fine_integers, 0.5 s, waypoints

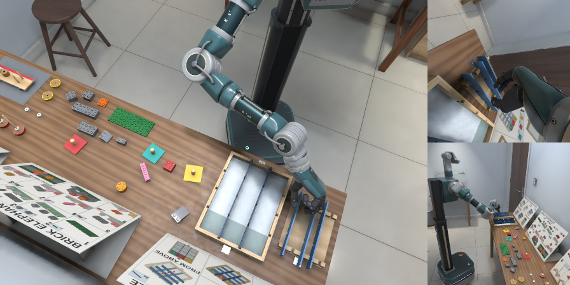R 618 -108 81, 51 -25 -82, 45 89 1, 21, tips 15 29 124, 24 65 125, 6 65 125, -10 40 66, -22 39 59. Base. Camera 816 -410 901, -46 7 -89, 9 100 3
61774,-10815,8124,5864,24735,-1739,2128,1504,2876,12405,2392,6525,12530,631,6483,12487,-967,3991,6600,-2154,3894,5937,0,0,0

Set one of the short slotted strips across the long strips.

64512,-12248,4633,5867,24732,-1735,1194,1604,3795,12207,2292,6078,12431,630,6153,12386,-967,4091,6400,-2054,3894,5737,1,4,1
